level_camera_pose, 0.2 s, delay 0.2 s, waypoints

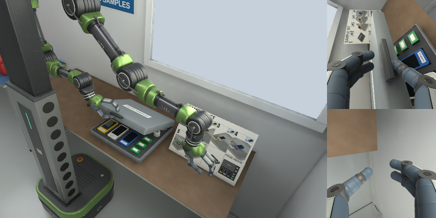R 235 721 578, 50 82 -28, 72 -57 -39, 30, tips 0 -24 146, 12 23 147, -12 23 147. L -201 742 953, 89 42 -14, -45 84 -31, 27, tips 0 23 145, 12 -21 147, -12 -20 147. Base. Camera 982, 5 59 81, 100 -9 0
R559680394550582472572443461030t500500500i500500500m500500500 L450686488589542486455584469027t500500500i500500500m500500500 B500500500

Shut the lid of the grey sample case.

R559680395550582473573443462030i500499500 L446700482589543487455588484026t500498500m500500499
